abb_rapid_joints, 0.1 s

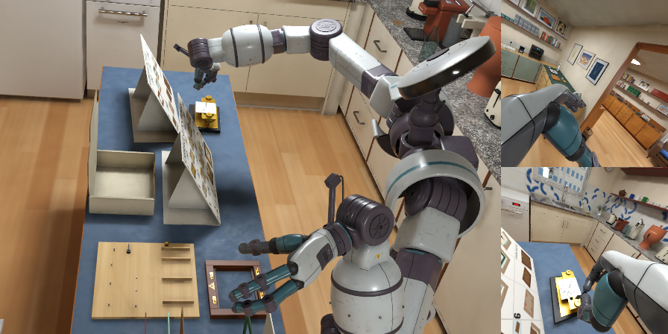R joints 108 62 -112 77 62 -98 138, 686 -700 223, 13 -14 -98, -50 -86 6, 0, tips 24 43 134, 27 70 136, 9 55 82. L joints 29 52 42 135 25 -104 91, 470 636 609, 90 3 -44, -2 -99 -11, 119, tips 21 14 152, 30 -130 154, 6 -130 154. Torso joints 551. Base. Camera 520 1418 1396, -3 -81 -58, -99 -7 15
T_ROB_R: MoveAbsJ [108.1,62.3,-111.7,76.6,61.8,-98.2,138.1], vmax, fine, tool0;
T_ROB_R: g_MoveTo 0.0;
T_ROB_R: Set_thumb [24.0,43.4,133.5];
T_ROB_R: Set_index [27.1,70.2,135.7];
T_ROB_R: Set_middle [8.7,55.3,82.5];
T_ROB_L: MoveAbsJ [28.8,52.0,41.8,135.0,24.9,-104.2,90.6], vmax, fine, tool0;
T_ROB_L: g_MoveTo 119.0;
T_ROB_L: Set_thumb [21.4,13.5,151.9];
T_ROB_L: Set_index [29.9,-129.6,153.6];
T_ROB_L: Set_middle [5.7,-130.1,154.5];
Set_torso [551.3];
Set_base [0.0,0.0,0.0];

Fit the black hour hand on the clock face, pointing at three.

T_ROB_R: MoveAbsJ [105.0,60.0,-112.6,66.5,65.6,-96.6,134.7], vmax, fine, tool0;
T_ROB_R: Set_thumb [24.2,47.2,131.6];
T_ROB_R: Set_index [27.4,66.1,133.5];
T_ROB_R: Set_middle [8.7,55.2,81.1];
T_ROB_L: MoveAbsJ [29.0,52.1,41.9,135.0,25.0,-104.2,90.6], vmax, fine, tool0;
